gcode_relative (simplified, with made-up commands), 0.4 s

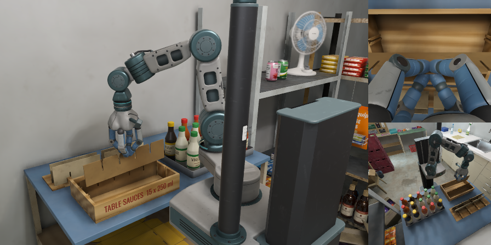R 414 180 172, 1 -4 -100, 70 71 -2, 2, tips 0 -10 156, 10 0 156, 0 11 156, -11 0 155. Base. Camera -469 641 613, 73 -60 -32, -63 -78 1

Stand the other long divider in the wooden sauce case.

G91 G1 X-10.5 Y0.7 Z-6.3 A-0.1 B0.2 C0.0 S0.0
